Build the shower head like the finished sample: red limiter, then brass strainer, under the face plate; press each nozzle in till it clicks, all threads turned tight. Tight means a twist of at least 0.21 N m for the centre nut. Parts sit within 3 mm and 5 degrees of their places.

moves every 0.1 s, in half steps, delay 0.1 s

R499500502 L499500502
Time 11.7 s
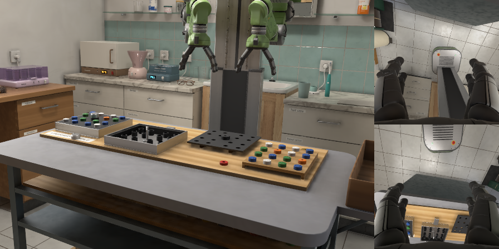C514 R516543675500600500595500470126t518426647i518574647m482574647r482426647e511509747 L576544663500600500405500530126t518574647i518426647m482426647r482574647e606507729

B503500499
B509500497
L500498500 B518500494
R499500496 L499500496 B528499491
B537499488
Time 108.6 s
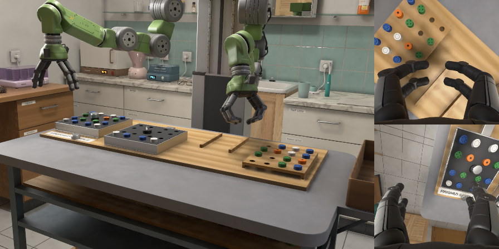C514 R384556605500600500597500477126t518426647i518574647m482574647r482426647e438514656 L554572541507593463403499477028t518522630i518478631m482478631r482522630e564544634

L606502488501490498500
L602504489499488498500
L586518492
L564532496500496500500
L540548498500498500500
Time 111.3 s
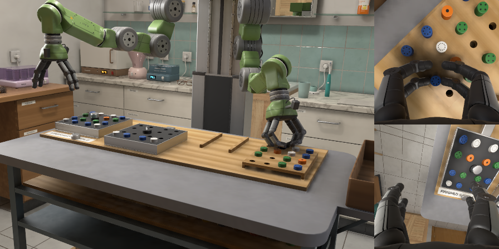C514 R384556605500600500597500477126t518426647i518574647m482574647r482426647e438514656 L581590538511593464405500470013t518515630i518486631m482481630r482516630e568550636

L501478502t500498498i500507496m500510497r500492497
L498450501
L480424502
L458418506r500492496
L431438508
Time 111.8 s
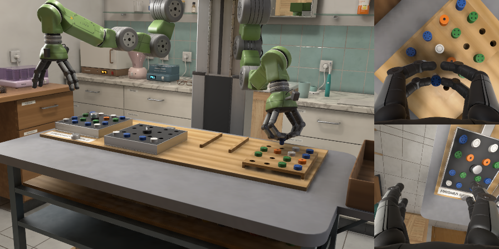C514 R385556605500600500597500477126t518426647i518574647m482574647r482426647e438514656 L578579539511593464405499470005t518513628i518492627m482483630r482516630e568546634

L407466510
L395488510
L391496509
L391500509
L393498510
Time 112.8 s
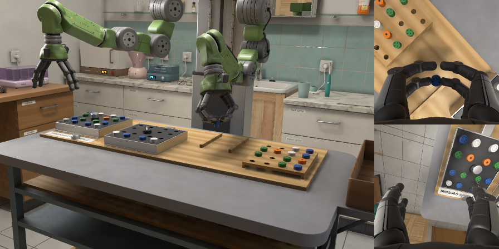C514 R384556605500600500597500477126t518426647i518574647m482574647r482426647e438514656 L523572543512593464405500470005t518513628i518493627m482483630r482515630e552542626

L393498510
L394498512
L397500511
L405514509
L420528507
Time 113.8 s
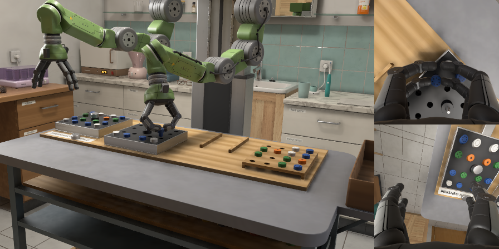C514 R384556605500600500597500477126t518426647i518574647m482574647r482426647e438514656 L486581545511593464405500470004t518513628i518493627m482483630r482515630e534539619

hold
hold
L502502501
L504506501
L504506501
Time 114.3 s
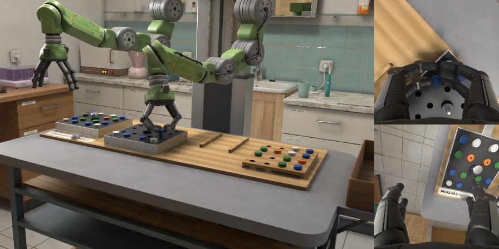C514 R384556605500600500597500477126t518426647i518574647m482574647r482426647e438514656 L486582545511593464405500470004t518513628i518493627m482483630r482515630e534540619

L504506501
Lt500502501i500497502m500505498r500496498
L502502501t500506502i500491503m500499500r500502500
Lt500508502i500487503m500496500r500505500
Li500489502m500495500r500506500
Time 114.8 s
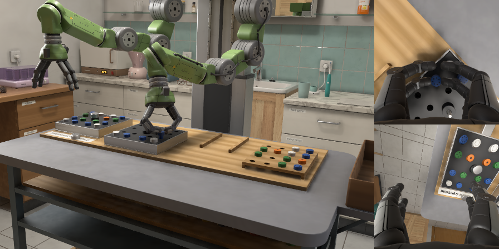C514 R384556605500600500597500477126t518426647i518574647m482574647r482426647e438514656 L486583545511593464405500470013t518517630i518488629m482482630r482517630e535540619

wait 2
Lr500500501
hold
L502496501t500496500i500502500m500502500r500498500
L502482501t500494500i500505500m500505500r500495499
L502470501r500495499
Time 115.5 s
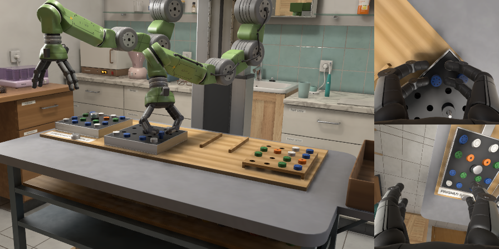C514 R384556605500600500597500477126t518426647i518574647m482574647r482426647e438514656 L486583545511593464405500470026t518521630i518479630m482478630r482521631e535540619

L502476499i500505500m500505500r500495500
Lt500498500i500505500m500505500r500495500
L504498501t500498500i500505500m500505500r500495500
Lt500497500i500505500m500505500r500495500
L504510501t500497500i500504500m500505500r500496500
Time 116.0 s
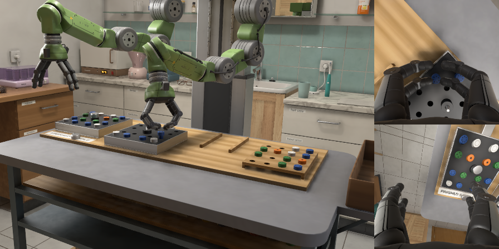C514 R384556605500600500597500477126t518426647i518574647m482574647r482426647e438514656 L486579545511593464405500470011t518514631i518487630m482486630r482513630e534539619

L504522501t500496500r500497500
L504528499t500500499i500502499m500502499r500498499
L506530500t500495496i500510494m500509495r500490495
L507532498t500490493i500517489m500516490r500484490
L508536500t500488493i500518488m500517490r500483490
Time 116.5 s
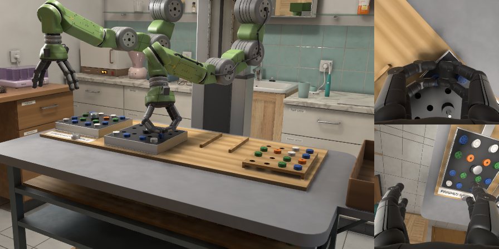C514 R384556605500600500597500477126t518426647i518574647m482574647r482426647e438514656 L486583545511593464405499470002t518511629i518493629m482493627r482507627e535540619

L509532498t500492496i500511493m500513495r500487494
Lt500497499i500505497m500507499r500493499
Lt500503503i500493503m500495506r500505506
Lt500504503i500493503m500493507r500507507
L507520504t500503502i500494503m500492508r500508507
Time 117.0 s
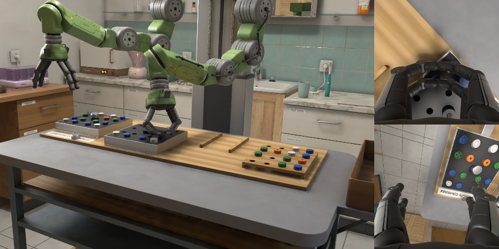C514 R385556605500600500597500477126t518426647i518574647m482574647r482426647e438514656 L486585545510593464405498470000t518509629i518494628m482494626r482505626e535541619

L503500505t500501501m500491509r500509508
L503474503t500504500i500496501m500486509r500514508
L522450496t500509500i500491500m500480506r500520506
L546436487t500511501i500489500m500484500r500515500
L576456477t500508500i500491500m500494497r500506497
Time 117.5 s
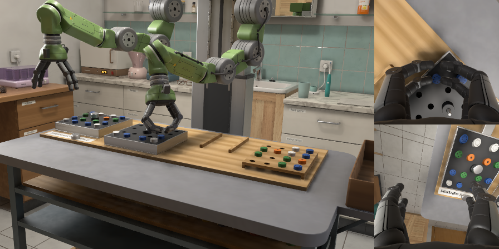C514 R384556605500600500597500477126t518426647i518574647m482574647r482426647e438514656 L488578544511593464405500470016t518517631i518484631m482478634r482522634e536539619

L600482467m500501497r500499497
L610500462r500497498
L608502459t500499500m500503499r500497499
L606502461t500499500
L606502461
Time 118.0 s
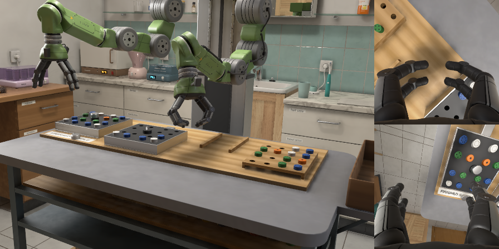C514 R385556605500600500597500477126t518426647i518574647m482574647r482426647e438514656 L514574535510593464405499470028t518522631i518478631m482477631r482523631e549541619

L607502463
L609500464
L607500463
L605502463
L596508466
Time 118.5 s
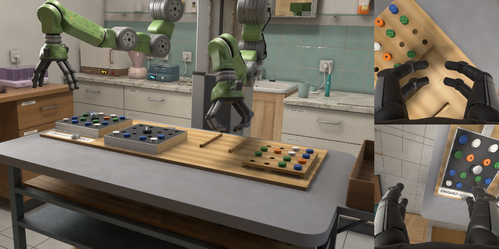C514 R384556605500600500597500477126t518426647i518574647m482574647r482426647e438514656 L542575525510593464405499470028t518522631i518478631m482478631r482522631e558542617

L584516471
L560534480
L534550489
L516556496
L504548499
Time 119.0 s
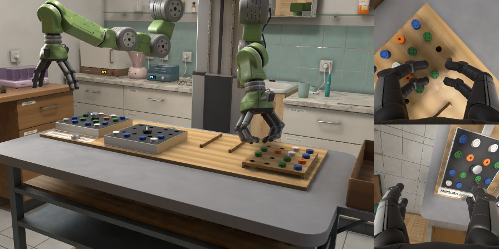C514 R385556605500600500597500477126t518426647i518574647m482574647r482426647e438514656 L558582519511593465405499470028t518522631i518478631m482478631r482522631e562544615

L499528502
hold
hold
hold
L501502502t500498500i500503500m500503500r500497500
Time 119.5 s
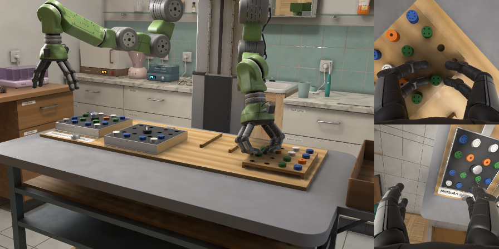C514 R385556605500600500597500477126t518426647i518574647m482574647r482426647e438514656 L559589519511593464405500470028t518522631i518478631m482478631r482522631e563546616

L501506502t500496500i500505500m500505500r500495500
L502506501i500505500m500505500r500495500
Lt500497500i500505500m500505500r500495500
Lt500497500i500505500m500499500r500496500
Lt500497500m500499500r500500501
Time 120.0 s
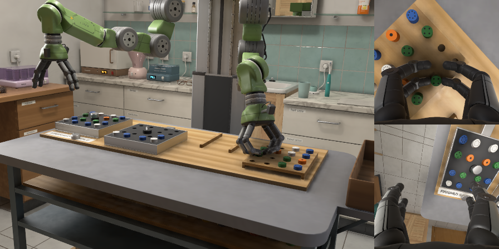C514 R385556605500600500597500477126t518426647i518574647m482574647r482426647e438514656 L559590519511593464405500470017t518517631i518484631m482482631r482516631e563546616

Lt500499500i500501500m500501500r500499500
L501498502t500501499i500502498m500505499r500497498
L501478502t500499498i500505497m500508497r500494497
L499452504t500497498i500507496m500509496r500492496
L489422507t500497498r500492496
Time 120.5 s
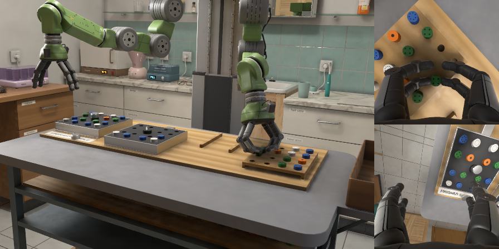C514 R385556605500600500597500477126t518426647i518574647m482574647r482426647e438514656 L559585519511593464405500470009t518515629i518490628m482483630r482515630e563545616

L475410513
L449422522i500501500
L424448531
L407474537
L401490539
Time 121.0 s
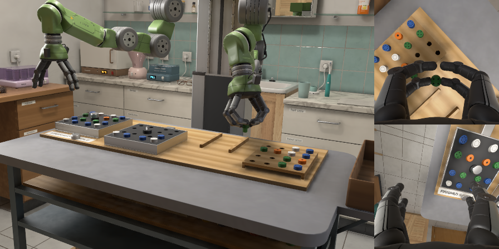C514 R385556605500600500597500477126t518426647i518574647m482574647r482426647e438514656 L543569525511592464405500470004t518513628i518493627m482483630r482515630e557540616

L400498541
L402500542
L402500542
L400500541
L401498539
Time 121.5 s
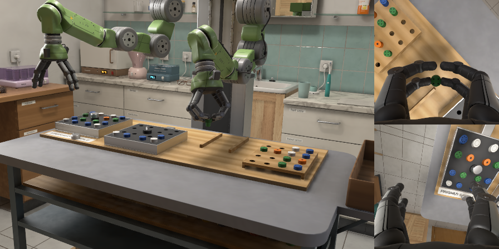C514 R384556605500600500597500477126t518426647i518574647m482574647r482426647e438514656 L516569535511593464405500470004t518513628i518493627m482483630r482515630e548539619

L402500540
L402498540
L402498542
L402500542
L407506539
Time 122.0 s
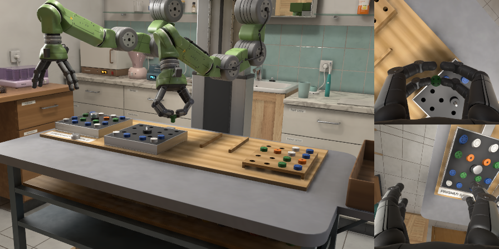C514 R384556605500600500597500477126t518426647i518574647m482574647r482426647e438514656 L490569545512593464405500470004t518513628i518493627m482483630r482515630e535536619

L424528531
L445548523
L471556512
L492548506
L502530501
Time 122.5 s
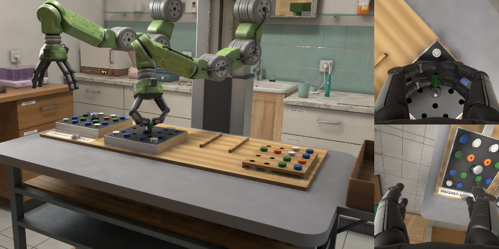C514 R384556605500600500597500477126t518426647i518574647m482574647r482426647e438514656 L476580550512593464405500470004t518513628i518493627m482483630r482515630e529538620

hold
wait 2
L504498501
hold
L504500501
L504504499
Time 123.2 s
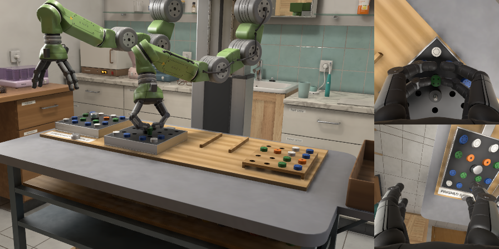C514 R384556605500600500597500477126t518426647i518574647m482574647r482426647e438514656 L476581550511593464405500470004t518513628i518493627m482483630r482515630e529538620

L504506499
L502504501
L502504501t500501501i500499500m500507497r500493497
Lt500504502i500494502m500502499r500498499
L504502501t500507502i500488503m500497500r500504500
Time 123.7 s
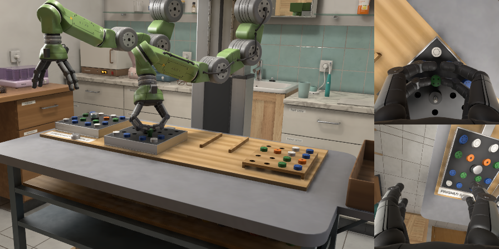C514 R384556605500600500597500477126t518426647i518574647m482574647r482426647e438514656 L476583550511593464405500470005t518513628i518493627m482483630r482515630e529539620

Lt500507502i500487503m500496501r500506501
Li500491502m500496500r500506500
hold
Lm500499500r500501500
hold
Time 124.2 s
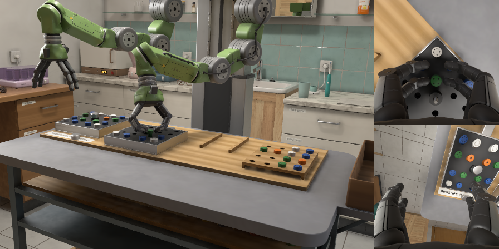C514 R384556605500600500597500477126t518426647i518574647m482574647r482426647e438514656 L477583550511593464405500470026t518521631i518479630m482478630r482522630e529539620

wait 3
L504498501
hold
hold
L504484501t500494500i500505500m500505500r500495500
L504470499
L502476499i500505500m500505500r500495500
Lt500497500i500505500m500505500r500495500
L502498501i500505500m500505500r500495500
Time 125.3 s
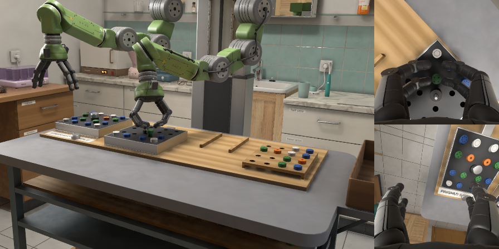C514 R384556605500600500597500477126t518426647i518574647m482574647r482426647e438514656 L477579550511593464405500470016t518516631i518484630m482483630r482516630e529538619

L502500501t500498500i500505500m500505500r500495500
L504510501t500497500i500505500m500505500r500495500
L504522501t500496500i500503500r500497500
L506528500t500501500i500501500m500501500r500499500
L506530500t500497497i500507496m500506497r500494497
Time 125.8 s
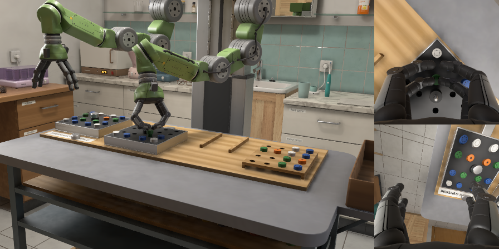C514 R384556605500600500597500477126t518426647i518574647m482574647r482426647e438514656 L477582550511593464405499470005t518511631i518490631m482491629r482509629e529539620

L507534498t500492494i500514491m500512493r500487493
L509538498t500487492i500519487m500517490r500483490
Lt500491495i500513492m500515493r500485493
L509532498t500495498i500508496m500511497r500490497
Lt500503504i500493504m500495506r500504506
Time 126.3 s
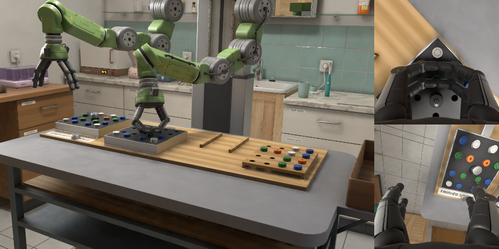C514 R385556606500600500597500477126t518426647i518574647m482574647r482426647e438514656 L477585549510593464405499470000t518507627i518496627m482494625r482506625e530540619

Lt500503503i500493503m500494507r500505505
L506520502m500493508
L506498502m500492508
L508472502t500504500i500496500m500487508r500508504
L526448497t500509500i500491500m500480507r500513503
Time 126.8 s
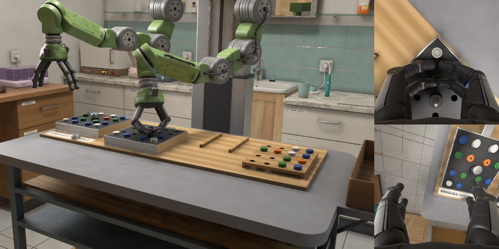C514 R384556605500600500597500477126t518426647i518574647m482574647r482426647e438514656 L477584550511593465405500470004t518510630i518490630m482493628r482508628e530539619

L548434494t500512501i500488500m500485501r500513501
L581456489m500494497r500509500
L604482481t500504500i500495501m500501497r500503500
L616500476i500499500m500503498
L614502474501498498500m500502499
